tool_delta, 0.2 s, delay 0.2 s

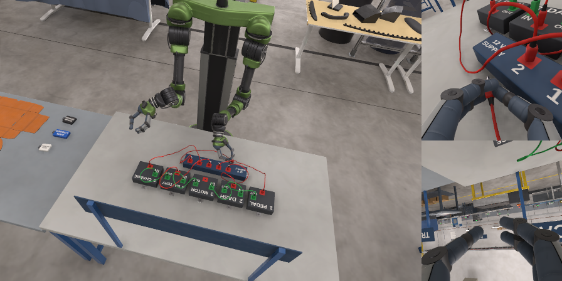R -296 925 802, -40 34 -85, 89 -6 -45, 23, tips 0 -21 146, 12 20 147, -12 19 147. L 208 1159 810, 58 59 -56, -79 23 -56, 0, tips 0 9 144, 12 1 143, -12 -14 147. Base. Camera 1203, 6 78 63, 100 -8 0

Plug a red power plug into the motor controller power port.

R500500500500500500501t500499500i500500500m500500500 L535489472494505490500t500492496i500501499m500514494
